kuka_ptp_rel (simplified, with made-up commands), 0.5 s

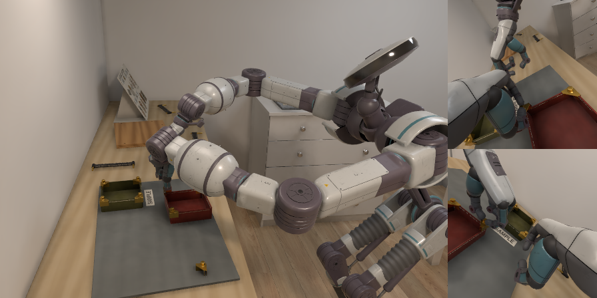R joints 136 58 -101 102 72 -56 41, 835 -278 91, -1 2 -100, 99 17 0, 13, tips 24 35 133, 26 82 135, 9 54 92. L joints 115 15 -70 67 98 -70 -38, 857 -133 80, -2 -4 -100, -8 100 -4, 0, tips 24 -42 134, 27 -69 136, 9 -55 83. Torso joints 286. Base. Camera 995 1091 744, -25 -89 -39, -96 26 3

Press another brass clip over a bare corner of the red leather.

L: PTP_REL {A1 -0.51, A2 0.10, A3 -0.01, A4 0.13, A5 -0.28, A6 0.28, A7 -0.18}
